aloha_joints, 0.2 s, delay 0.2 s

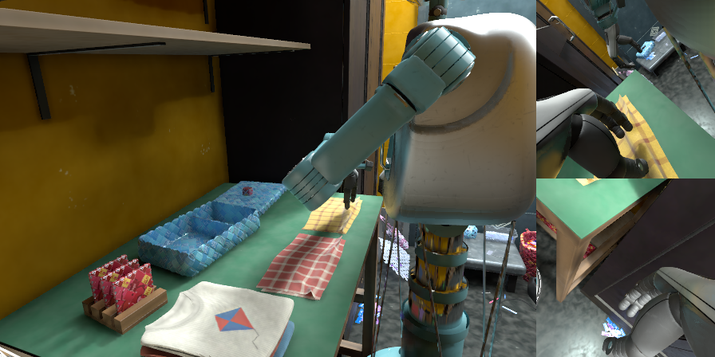R joints 23 93 -96 126 -9 -34 97, 141 -401 771, -34 0 -94, 94 0 -34, 42, tips 15 18 124, 21 75 126, 4 75 125. L joints 50 16 -87 112 44 -59 2, 259 -87 850, 0 0 -100, 0 100 0, 42, tips 15 -18 124, 21 -75 125, 4 -75 125. Torso joints 348. Base. Camera 70 966 1258, 38 -88 -30, -92 -38 -5
[0.865, 0.285, -1.514, 1.960, 0.767, -1.036, 0.037, 0.44, 0.015, -0.018, 0.124, 0.021, -0.075, 0.125, 0.004, -0.075, 0.125, 0.405, 1.621, -1.668, 2.198, -0.154, -0.585, 1.697, 0.44, 0.015, 0.018, 0.124, 0.021, 0.075, 0.126, 0.004, 0.075, 0.125, 0.348, 0.000, 0.000, 0.000]

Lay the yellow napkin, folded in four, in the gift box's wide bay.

[0.865, 0.286, -1.514, 1.961, 0.768, -1.035, 0.036, 0.44, 0.015, -0.018, 0.124, 0.021, -0.075, 0.125, 0.004, -0.075, 0.125, 0.405, 1.621, -1.668, 2.199, -0.154, -0.586, 1.697, 0.44, 0.016, 0.018, 0.124, 0.021, 0.075, 0.126, 0.004, 0.076, 0.126, 0.348, 0.027, -0.007, 0.000]
